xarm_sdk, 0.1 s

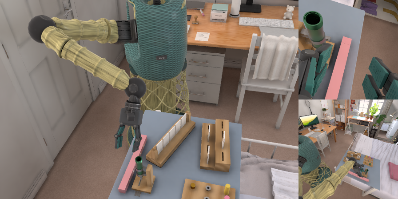R 824 -224 991, 58 -24 -78, -39 -92 0, 60. Camera 1559 -166 1839, -76 4 -64, 10 99 -5
arm.set_servo_cartesian([823.7, -224.0, 990.7, 179.8, -38.6, -22.6])
arm.set_gripper_position(454)

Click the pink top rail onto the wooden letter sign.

arm.set_servo_cartesian([817.1, -218.5, 968.4, 179.8, -38.7, -22.6])
